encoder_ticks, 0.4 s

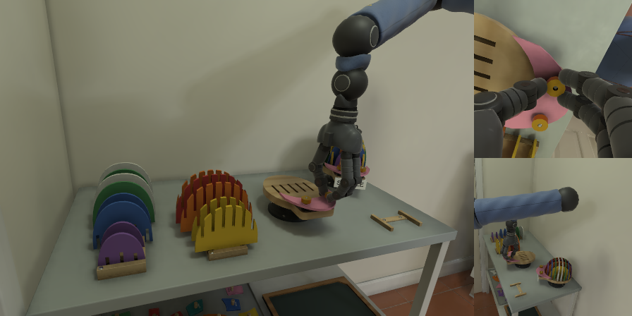R joints 111 46 -124 137 -66 -4 10, 517 -227 918, 0 3 -100, -97 24 0, 12, tips 0 -18 177, 15 16 178, -15 17 177. Torso joints 714. Camera 266 432 1216, 62 -72 -32, -75 -66 5
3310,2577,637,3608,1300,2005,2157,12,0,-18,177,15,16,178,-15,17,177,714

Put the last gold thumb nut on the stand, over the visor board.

3310,2577,637,3608,1300,2005,2156,21,0,-23,177,15,22,178,-15,22,178,714
